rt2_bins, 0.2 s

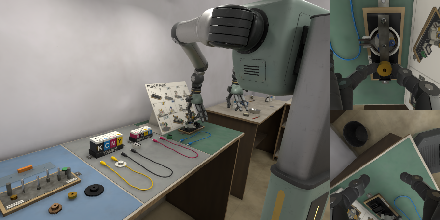R 463 -313 147, 1 0 -100, -98 18 -1, 50, tips 0 -35 145, 23 103 129, 0 33 147, -23 101 131. L 541 -64 85, 1 -1 -100, 97 25 0, 20, tips 0 19 145, 23 -87 141, 0 -19 146, -23 -82 144. Base. Camera -362 702 427, 82 -51 -26, -51 -86 7

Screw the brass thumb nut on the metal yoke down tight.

0 128 128 128 128 128 128 154 128 128 128 128 128 128 128 128 128 128 128 128 128 128 128 129 127 47 245 128 128 128 128 128 128 128 128 128 128 128 128 128 128 128
